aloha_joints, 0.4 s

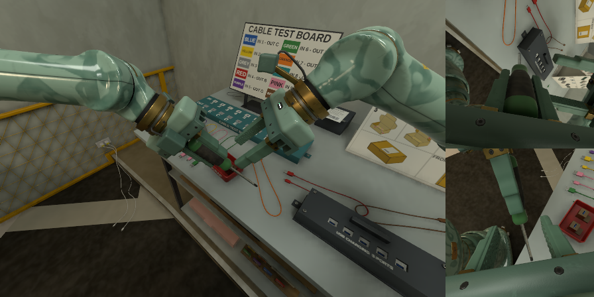R joints 94 39 -64 118 -101 84 -34, 420 -21 241, 0 66 -75, 100 0 0, 56. L joints 131 44 -113 122 138 -42 71, 419 33 220, 3 -71 -71, -1 -71 71, 29. Torso joints 275. Base. Camera 177 6 466, 73 3 -68, 5 -100 0
[2.284, 0.768, -1.974, 2.135, 2.410, -0.728, 1.248, 0.26, 1.642, 0.677, -1.121, 2.067, -1.758, 1.468, -0.594, 0.51, 0.275, 0.000, 0.000, 0.000]

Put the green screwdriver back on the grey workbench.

[2.284, 0.771, -1.974, 2.136, 2.411, -0.729, 1.246, 0.17, 1.642, 0.676, -1.121, 2.067, -1.759, 1.467, -0.591, 0.51, 0.275, 0.001, 0.002, 0.005]
